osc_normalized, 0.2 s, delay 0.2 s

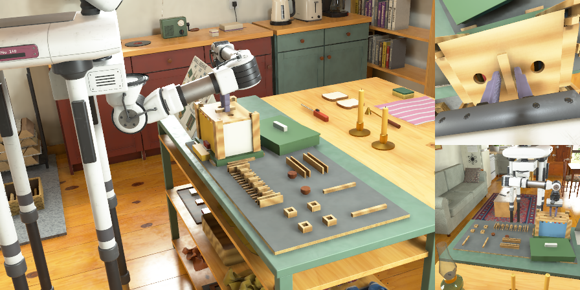R 599 336 189, 0 0 -100, 14 -99 0, 27. Base. Camera 236 -1453 807, 16 91 -39, 98 -21 -7

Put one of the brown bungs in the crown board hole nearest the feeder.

[0.000, 0.000, 0.062, 0.000, 0.000, 0.000, 0.45, 0.000, 0.000, 0.000]
